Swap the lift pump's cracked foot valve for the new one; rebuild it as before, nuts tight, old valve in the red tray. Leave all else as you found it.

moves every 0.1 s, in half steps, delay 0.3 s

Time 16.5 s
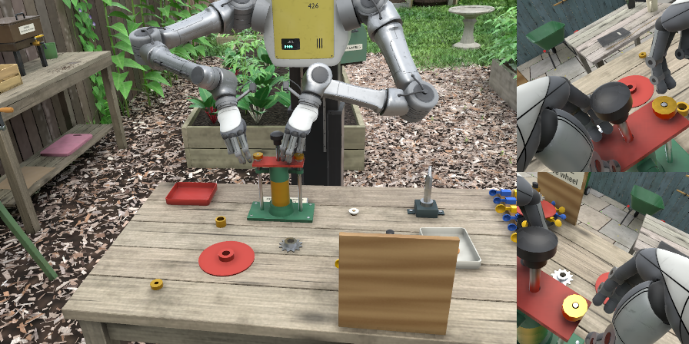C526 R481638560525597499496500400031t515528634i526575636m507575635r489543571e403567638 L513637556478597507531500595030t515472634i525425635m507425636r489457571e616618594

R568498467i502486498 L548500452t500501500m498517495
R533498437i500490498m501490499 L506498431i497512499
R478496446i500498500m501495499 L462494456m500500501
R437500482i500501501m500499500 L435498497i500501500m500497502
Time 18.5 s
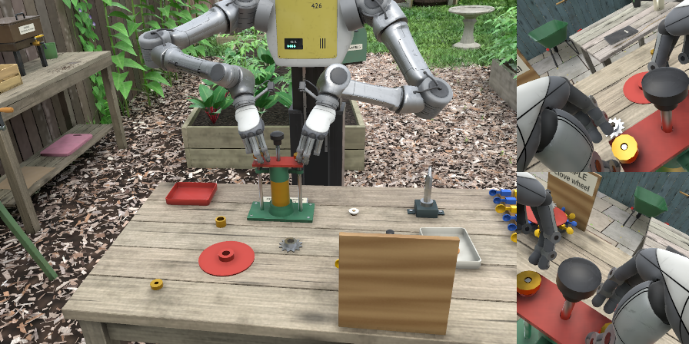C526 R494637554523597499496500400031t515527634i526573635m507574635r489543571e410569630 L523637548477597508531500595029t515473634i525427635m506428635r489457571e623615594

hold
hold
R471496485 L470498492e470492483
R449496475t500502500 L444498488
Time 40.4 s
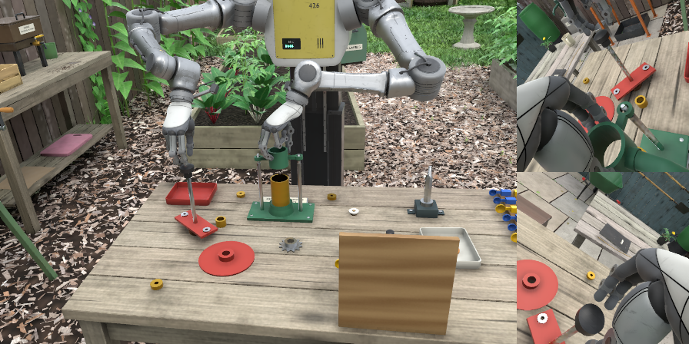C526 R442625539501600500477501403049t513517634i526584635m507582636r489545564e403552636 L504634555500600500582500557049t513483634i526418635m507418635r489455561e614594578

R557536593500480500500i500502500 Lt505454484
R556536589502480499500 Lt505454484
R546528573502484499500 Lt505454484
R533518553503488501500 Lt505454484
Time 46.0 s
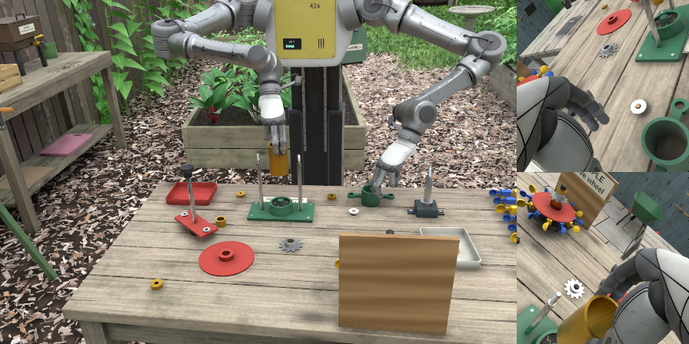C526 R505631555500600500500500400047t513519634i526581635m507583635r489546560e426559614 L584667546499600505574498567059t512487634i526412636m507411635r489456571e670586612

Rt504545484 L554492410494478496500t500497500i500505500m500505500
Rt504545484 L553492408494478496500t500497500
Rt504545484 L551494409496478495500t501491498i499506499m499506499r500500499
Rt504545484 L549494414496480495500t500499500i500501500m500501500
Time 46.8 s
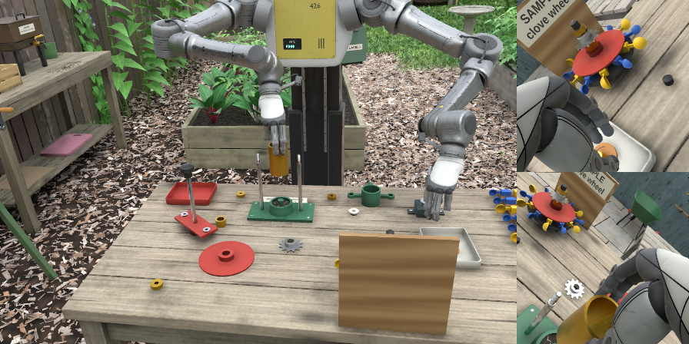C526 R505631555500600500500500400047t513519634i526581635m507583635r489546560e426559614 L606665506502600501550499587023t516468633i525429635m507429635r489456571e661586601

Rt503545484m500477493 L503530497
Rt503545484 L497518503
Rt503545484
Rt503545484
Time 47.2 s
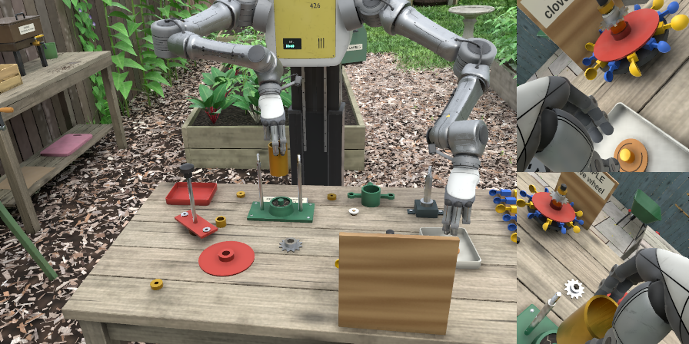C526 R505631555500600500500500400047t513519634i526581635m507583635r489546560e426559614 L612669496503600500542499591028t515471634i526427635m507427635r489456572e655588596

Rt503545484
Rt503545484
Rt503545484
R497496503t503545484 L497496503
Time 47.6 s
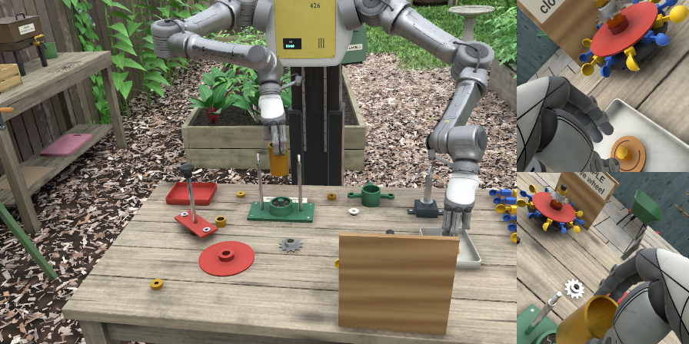C526 R505631555500600500500500400047t513519634i526581635m507583636r489546560e426559614 L612672496503600499542500591028t515471634i526427635m507427635r489456572e654590596

R495496504t503545484 L495496504
Rt503545484
Rt503545484
Rt503545484
Rt503545484
R499488503t502540487i497480495m499480494 L497500503
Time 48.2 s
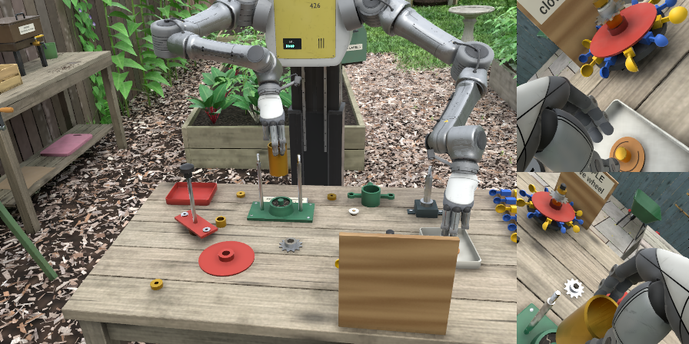C526 R505631555500600500500500400047t513519634i526581635m507583636r489546560e426559614 L611672496503600499542500591028t515471634i526427635m507427635r489456572e654590596

R499476503t501534490i498483496m499483495 L496510502498500501500
R497454503t500531492i498485497m499484496 L496522502
R495430504t500528493m500485496 L498536501
R486416504t500526494i498486498m500486497e486460508 L498538501t500498500i500503500m500503500
R470416507t499525494i498487497m500487496 L497530503t501496500i500505500m500505500
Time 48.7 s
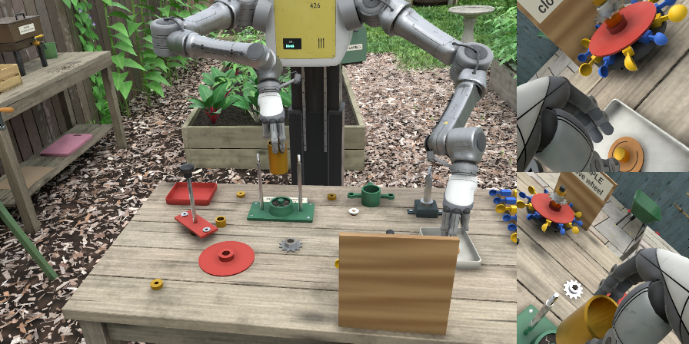C526 R505629555500600500500500400047t513519634i526581635m507583636r489546560e426558614 L611673496503600499542500591028t515471634i526427635m507427635r489456572e653591596

R446434511t499524495m500487497 L499518503i500505500m500505500
R419460515t499523495i498488498 Lt500497500i500505500m500505500
R402490520501500502500t499523495m500488497 Lt500497501i500505500m500505500
R395510521t499523495 L498496505i500505500m500505500
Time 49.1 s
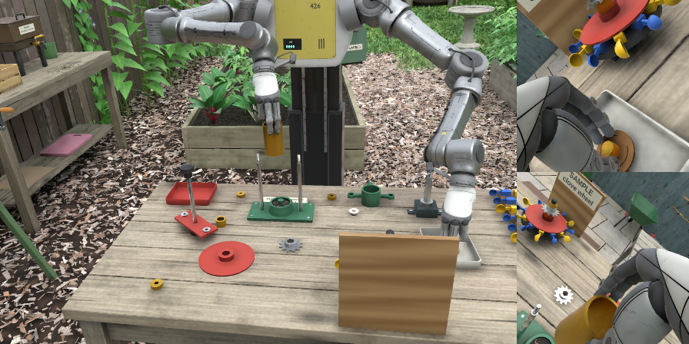C526 R502615556500600500500500400048t513518634i527581636m507583636r489546560e422550617 L611681496503600498542500591023t515469634i526430635m507430635r489456572e650596596

R396522518t499522496 Lt501496500i500505500m500506500
R396528518t499522496 Lt500499500i500505500m500501500
R401534519t499522496i498489498m500489497 Lt501495499i500502500m499502499
R410548519501500502500t499523495 Lt501487496i499504498m499505497r500500498
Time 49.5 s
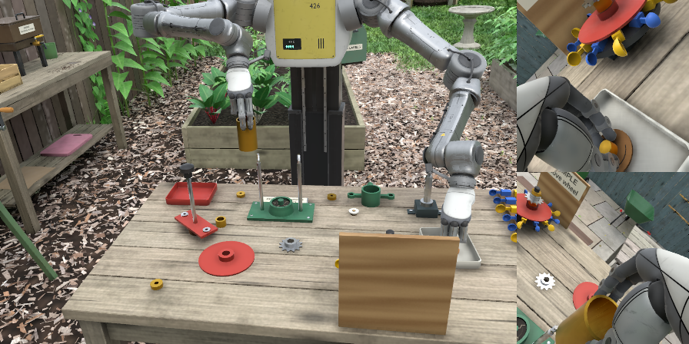C526 R484611559499600500500500400048t513518634i526581636m507583636r489546560e409546629 L611682496503600498542500591014t516466635i526437635m507436636r489456572e649596596

R426568516t499523495 L499494503t502480494i498507497m499509496r500500497
R448586511t499523495 L499486503t501484495i498506497m500507497r500500497
R470596507t499522496 L501472502t501485496i498507497m500508497r500500497
R489602505t499522496 L501456502t501486496r500500497
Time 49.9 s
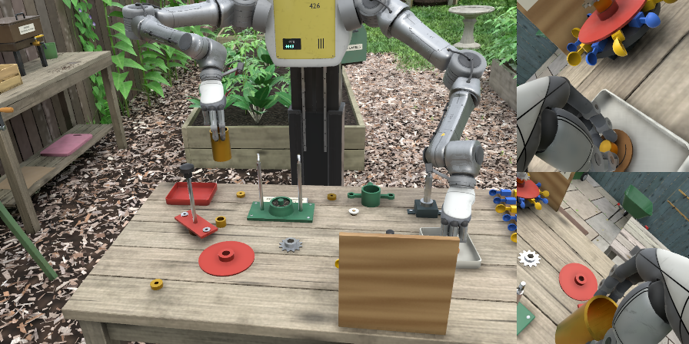C526 R461622563498600500500500400048t513518634i526581636m507583636r489546560e399549643 L611682496503600498542500591010t516464634i526438636m506438635r489456571e649596596

R500602504t499522496 L501450502t501485495i499508497r500500497
R502602504t499522496 L499454503t501485495r500500497
R502594504t499522496 L498468505t501484495i498508497r500499497
R502578504t499522496 Lt501484495m499508496r500499497
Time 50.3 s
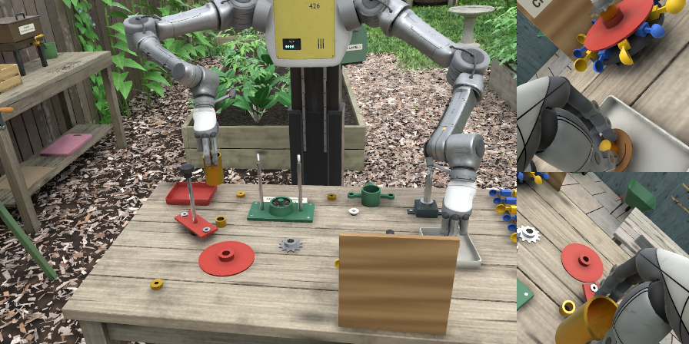C526 R455643564498600501500501400048t513518634i526581636m507583636r489546560e397559647 L611675496503600498542501591009t516464635i526438635m507438636r489456566e651594596

R501556502t499522495 L499494503t501484495r500499497
R501538502t499522495 Lt501483494i498509497m500509496r500499498
R501524502t499513498i499494499m500494498 Lt501483494
R501510502t500501500i500499500m500499500 Lt501483494r500498499
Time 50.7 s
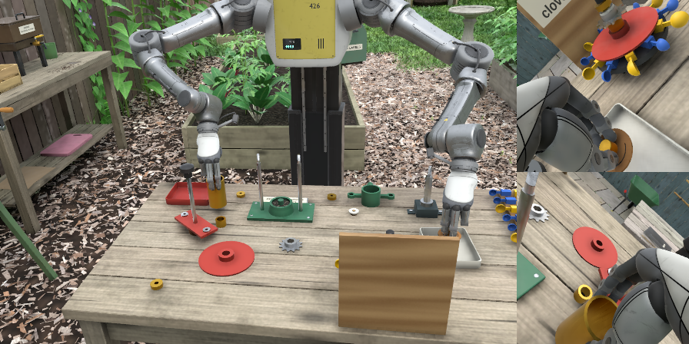C526 R455662564498600501500501400048t513517634i526581636m507583636r489546560e400571645 L610670496503600498542500591009t516463634i526438635m506438635r489455562e654590596

R501502502t500499500i500501500m500501500 Lt501482494
Lt501482494
R499492503t500501500i500501500m500501500 Lt501481494
R499478503t500501500i500502500m500501500 L499498503t501481493i498510496m499510495
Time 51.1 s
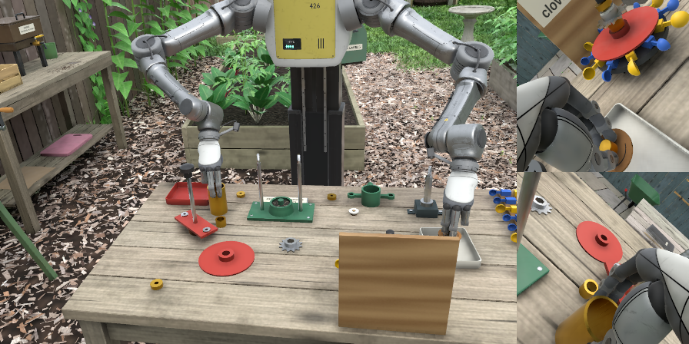C526 R456667564498600501500501400050t513516634i526581636m507583636r489546560e401576645 L611670496503600498542500591009t516463634i526438635m507438636r489454561e654590596

R503458501t499497500i500505500m500505500 Lt501481493
R509432500t499493500i500509500m500507500r500498505 Lt501480493
R522414499500502500500t499491500i499510500m500508500 Lt501480493
R542408496500504500500t499496500i499506500r500499507 Lt501480493
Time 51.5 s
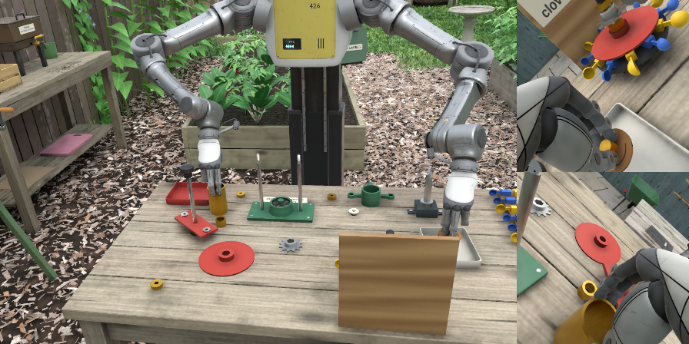C526 R456664564498600500500500400054t513514634i526583636m507585636r489546560e401575645 L611670496503600498542500591009t516463634i526439635m507438635r489453560e654590596

R563414493501506502500t501507500i499494500m499494500r500499507 Lt501480493
R581424490501508502500t502512500i500489500m499489499r500499506 Lt500480493
R591438487501510502500t502511500i500490500m500488499 Lt500480493
R595446486500510500500t502510500i500491500m500489500 Lt500480493i498510496
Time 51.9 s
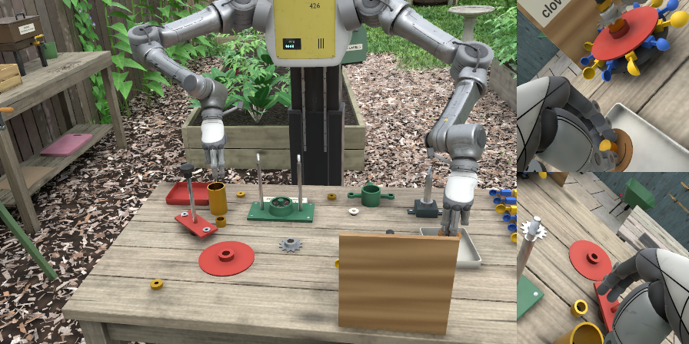C526 R462647563498600500498500400070t511507634i526593636m507593636r489544567e400567643 L611670496503600498542500591009t516463634i526439635m507438635r489453560e654590596

R599450486500510500500t502510500i500491500m500490500 Lt500480493
R599452486501510502500t502509500i500490500m500493500 Lt500480493
R595464488501508502500t501509500m500495500 Lt500480493
R585488490500508500500t501503500i500495500m500496500 Lt500480493
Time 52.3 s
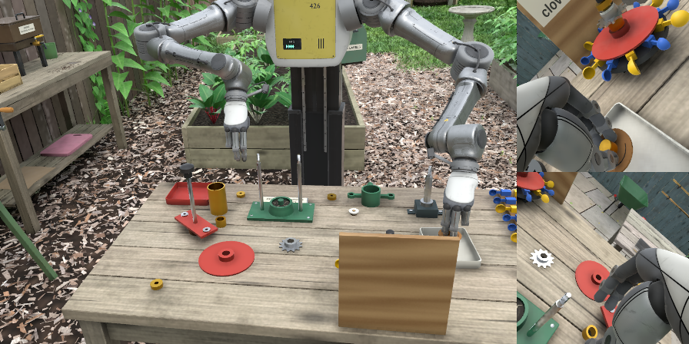C526 R481634559498600500491500400040t514522634i525579636m507578636r489543571e409563630 L611671496503600498542500591009t516463634i526439635m507438635r489453560e654590596

R567522492500506500500t500503500 Lt500480493
R544558495498504501500t500504499i500496499m500497499r500500499 Lt500480493
R523586498t500499500i500499500m500499500r500500499 Lt500480493
R507602501t500500501r501500500 Lt500480493
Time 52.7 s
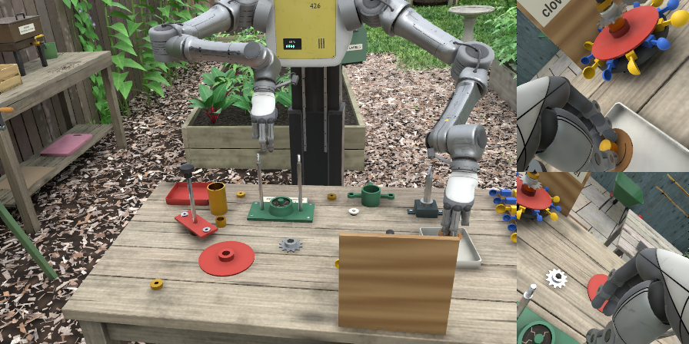C526 R500630556497600501484501401023t515530634i525570636m507570635r489543572e424563616 L611671496503600498542500591009t516463634i526439635m507438635r489453560e654590596

R499608503t500500501i500501500r500500501 Lt500480493
R497612503t500501500 Lt500480493
R498606505 Lt500480493
R497594503 Lt500480493
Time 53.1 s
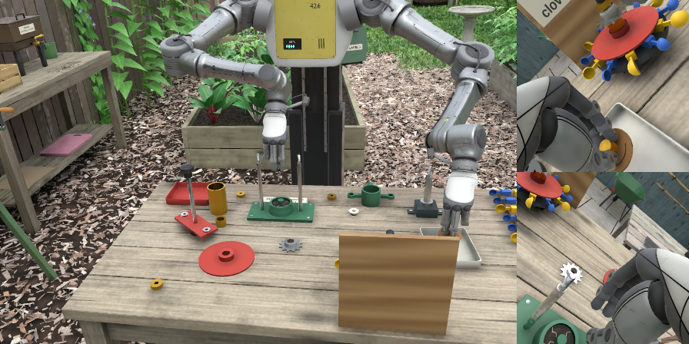C526 R505645555496600501483500401021t515531634i526568636m507569635r489543571e432572613 L611670496503600498542500591009t516463634i526439635m507438635r489453560e654590596

R497576503 Lt500480493
R497552503 Lt500480493
R497530503 Lt499480493
R497512503 Lt499480493
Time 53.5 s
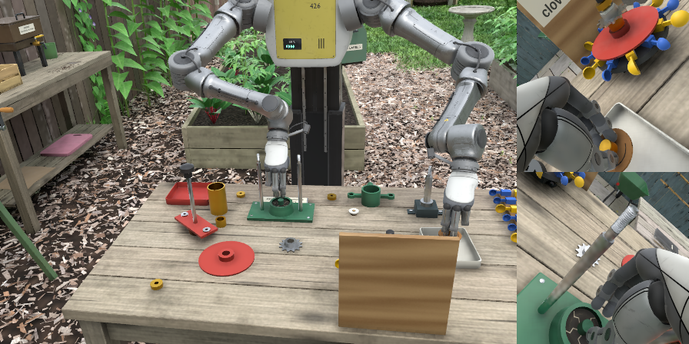C526 R505669555496600501483500401020t516532634i525569635m507569635r489543572e436585615 L611670496503600498542500591009t516463634i526439635m507438635r489453560e654590596

Lt499480493
R499498503 Lt499480493
Rt501503500i500497500m500497500 Lt499480493
Rt501505500i500495500m500495500 Lt499480493
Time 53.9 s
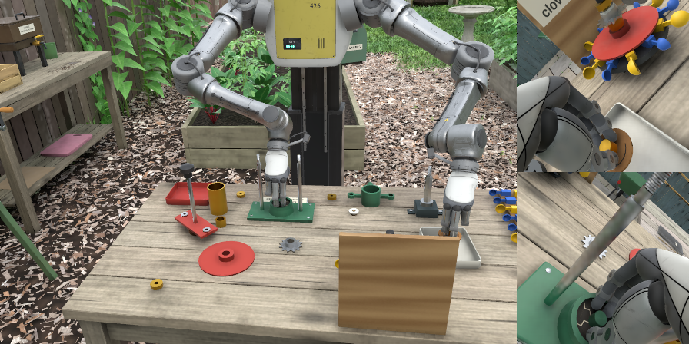C526 R505675555497600501483500401020t515532634i525569635m507569635r489543572e437589616 L611670496503600498542500591009t516463634i526439635m507438635r489453560e654590596

Rt501505500i500495500m500495500 Lt499480493
Rt501505500i500495500m500495500 Lt499480493
Rt500500499i500494500m500499500 Lt499480493
Rt501507498i499497499m500497498r500500499 Lt499480493
Rt501515495i499495497m500494496r500500497 Lt499480493
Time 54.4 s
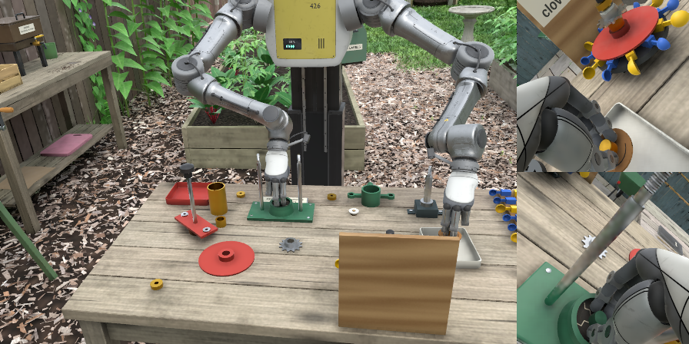C526 R505675555497600500483500401013t516535635i526565636m507565636r489543572e437589616 L611670496503600498542500591009t516463634i526439635m507438635r489453560e654590596

Rt502519494i498494497m500492496 Lt499480493
Rt502517494i498493497r500500497 Lt499480493
Rt501517494i498492497m499492497r500500497 Lt499480493
Rt501517495r500500497 Lt499480493
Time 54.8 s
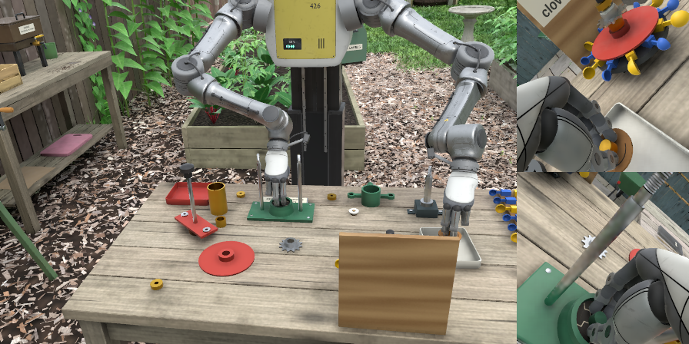C526 R505675555497600500483500401010t516537634i526563635m507563635r489543570e437589616 L611670496503600498542500591009t516463634i526439635m507438635r489453560e654590596

Rt501517494i499491497r500500497 Lt499480493
Rt501517494r500501497 Lt499480493
Rt501518494m500491496r500501497 Lt499480493
Rt501518494i498490497r500501497 Lt499481493
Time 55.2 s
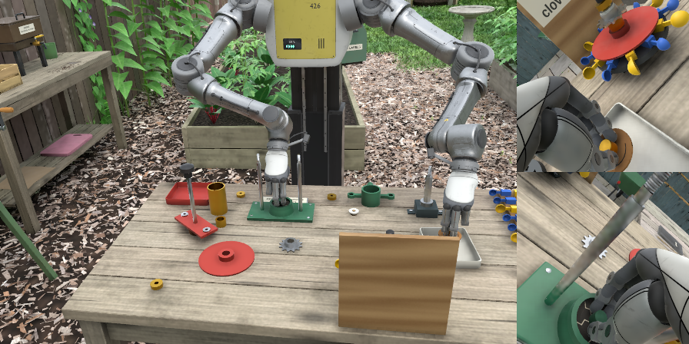C526 R505675555497600500483500401009t517538634i525563635m507563635r489543567e437589616 L611670496503600498542500591009t516463634i526439635m507438635r489453560e654590596

Rt501518493 Lt498481493i497511496
Rt501518493r500501498 Lt498480493
Rt501518493 Lt498480493
Rt501518494r500502499 Lt498480493
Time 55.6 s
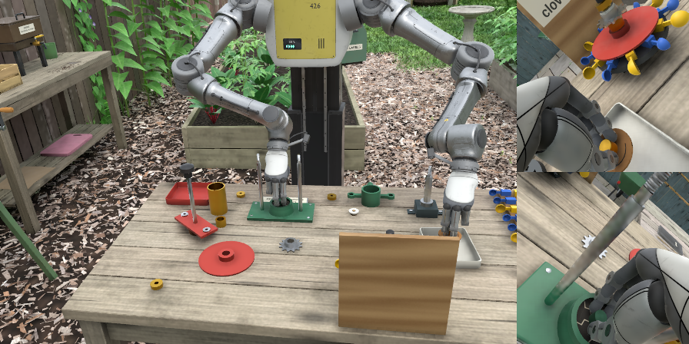C526 R505675555497600500483500401009t517538634i526563635m507563635r489545562e437589616 L611670496503600498542500591009t516463634i526439635m507439635r489453560e654590596

R499494503t501518494 Lt498480493
R499488503t501518494 Lt498480493
R499478503t501518493 Lt498480493
R499466503t501518493e495488498 Lt498480493
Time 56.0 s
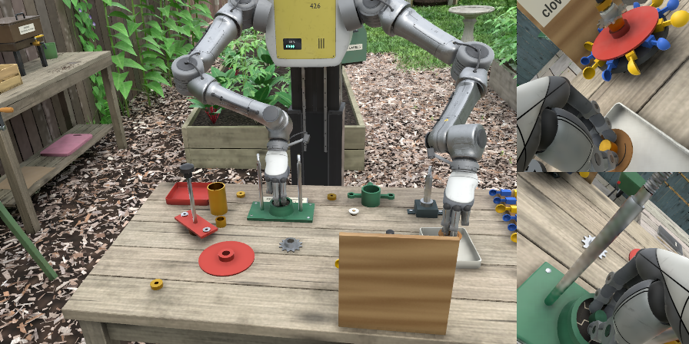C526 R505675555497600500483500401009t517538634i526563636m507563635r489546560e437589616 L611670496503600498542500591009t516463634i525439635m507439635r489453560e654590596

R499454503t501518493e492482497 Lt498480493
R499446503t501518494 Lt498480493
R499448503t501518494i497490496 Lt498480493
R498458501t501518494 Lt498480493
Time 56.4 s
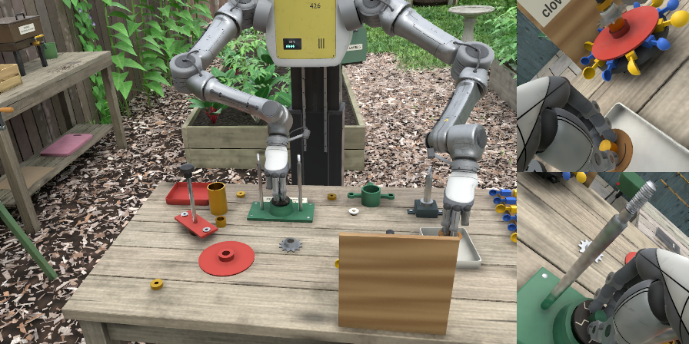C526 R505670555497600500483500401009t517538634i526563636m507563635r489547560e436587615 L611670496503600498542500591009t516463634i525439635m507439635r489453560e654590596

R499474503t501518494i498490496 Lt498481493
R499488503t501518493 Lt497481493
Rt501518493 Lt497480493
Rt501518493 Lt497480493
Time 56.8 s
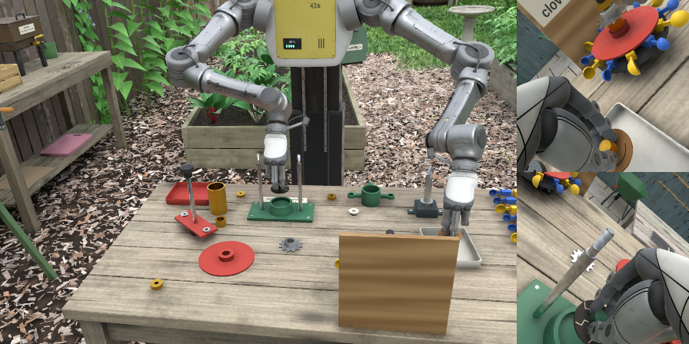C526 R505661555497600500483500401009t516538634i525563635m507563635r489547560e434582614 L611670496503600498542500591009t516463634i525439635m507439635r489453560e654590596

Rt501518493 Lt497480493
R499492503t501518493 L497490503t497480493
R499478503t501518494 L497478503t497480493m500509496
R499454503t501518494 L489458509t497480493
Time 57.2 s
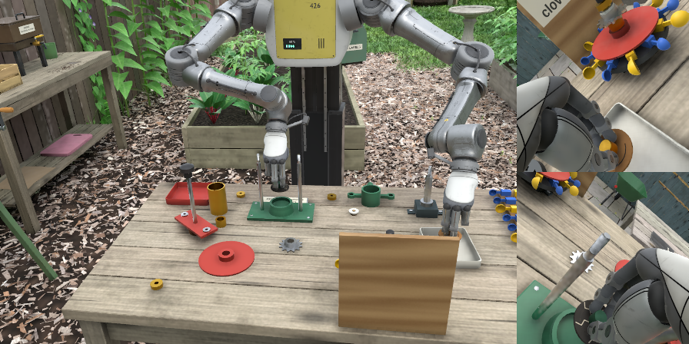C526 R505660555497600500483500401009t517538634i526563635m507563635r489547560e434581614 L611670496503600498542500591009t516464634i525439635m507439635r489453560e654590596

R499428503t501518494 L473440519500498500500t497480493
R497406503t501518493 L451436529500496500500t497480493m499509496
R497392503t501518493e488444492 L429444541500496500500t497480493e504492500
R492394506t501518493e484444498 L413456550500494500500t497480493e497502497
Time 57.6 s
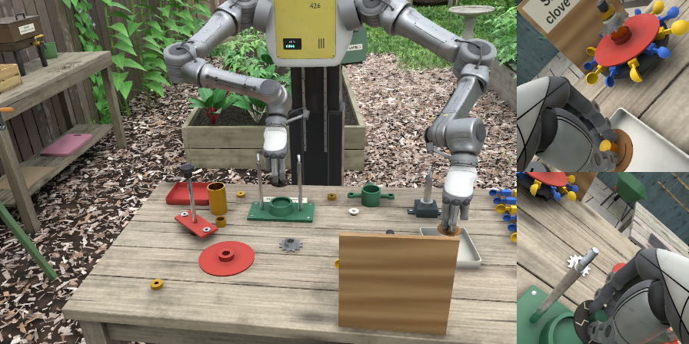C526 R505654555497600500483500401009t516538634i526563635m507563635r489547560e433578614 L609665497503600498542500591009t516464634i525439635m508438635r489453560e655588597

R478404510t501518494e476448506 L405462552500494500500t497480493
R456428520t501518494 L403466553500494500500t497481493
R433464532t501518494 L403466553500494500500t497481493
R418498542t501518494 L404466555503494501500t496481493
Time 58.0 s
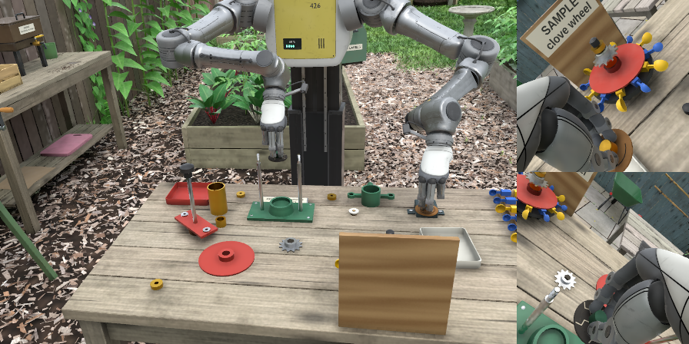C526 R504633556497600500483499401009t517538634i526563635m507563635r489547560e430567613 L595655505503600498538501592009t516464634i525439635m507438635r489453560e658586598

R409524546t501518494 L403464553503494501500t496480493
R404538546502500499500t501518493 L405466552500494500500t496480493
R404544546t501518493 L408468553500494500500t496481493e451518469
R405542547t500518493 L408466553500494500500t496481493
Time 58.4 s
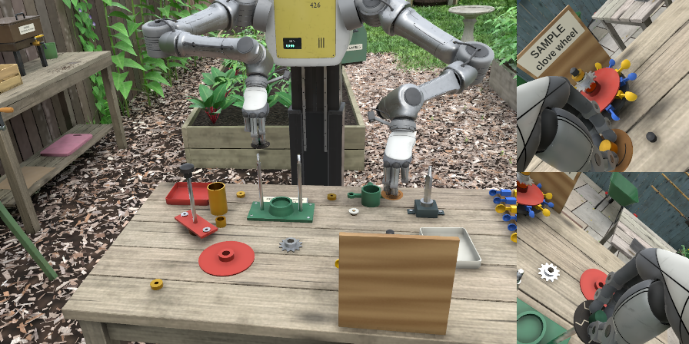C526 R492627561497600500483499401009t516538634i526563635m507563635r489547560e418560621 L577649515503600498535501594009t516464634i525439635m507438635r489453560e653590596

R405542547t500518494 L407464551500494500500t496481493
R405542547t500518494 L406466554502494499500t496480493
R405544547t500518494 L406468554502494499500t496480493i498510496
R407542547503500501500t500518494 L406466554500494500500t496481493e416512465
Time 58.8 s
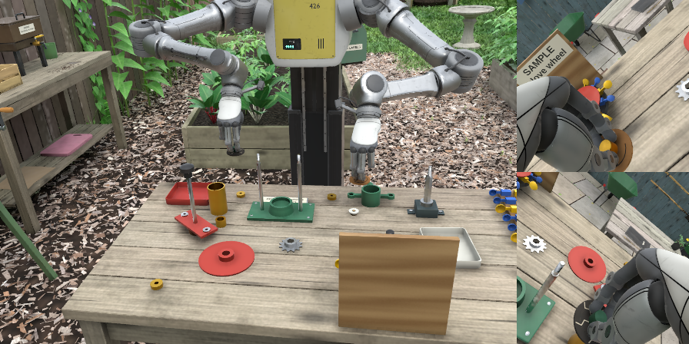C526 R470636572497600501483500401009t517538634i526563635m507563635r489547560e404561636 L556641527503600498529501596009t516464634i525439635m507439635r489453560e644594591

R406542545t500518493 L407466551500494500500t496481493e413506467
R408544544t500518493 L409466552500494500500t496481493e407506470
R411548545t500518494 L409466552502494499500t496481493e403506474
R421556540t500518494 L408472553502494499500t496481493e399508480
